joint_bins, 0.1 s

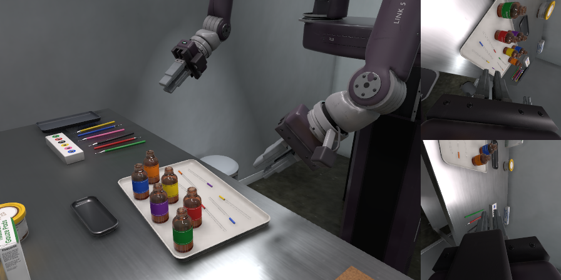R joints 35 21 61 88 -45 -48 -86, 490 -345 1026, 81 7 -58, 57 12 81, 14. L joints 0 47 41 70 -89 -40 -54, 536 44 960, 29 -64 -71, 36 -61 70, 13. Torso joints 857. Camera 961 411 1252, -58 -71 -40, -77 63 -1

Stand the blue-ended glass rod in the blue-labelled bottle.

128 129 127 128 127 128 132 37 126 138 116 126 119 132 155 34 128
